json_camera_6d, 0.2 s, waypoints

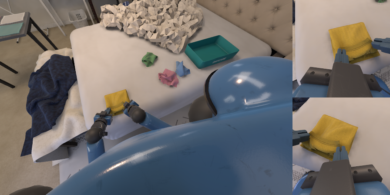R -142 48 699, -46 -21 86, 62 -78 14, 5. L -262 89 678, -4 -43 90, 99 11 9, 2. Base. Camera 691, 0 -48 -88
{"right": {"position": [-0.142, 0.048, 0.699], "rotation": [-0.641, -0.597, -0.483, 0.616, -0.775, 0.140], "gripper": 0.005}, "left": {"position": [-0.262, 0.089, 0.678], "rotation": [0.138, -0.895, -0.424, 0.990, 0.108, 0.093], "gripper": 0.002}, "base": [0.000, 0.000, 0.000]}

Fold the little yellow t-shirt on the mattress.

{"right": {"position": [-0.146, 0.027, 0.688], "rotation": [-0.634, -0.582, -0.509, 0.619, -0.777, 0.118], "gripper": 0.007}, "left": {"position": [-0.267, 0.068, 0.666], "rotation": [0.146, -0.887, -0.438, 0.988, 0.111, 0.103], "gripper": 0.005}, "base": [0.000, 0.000, 0.000]}
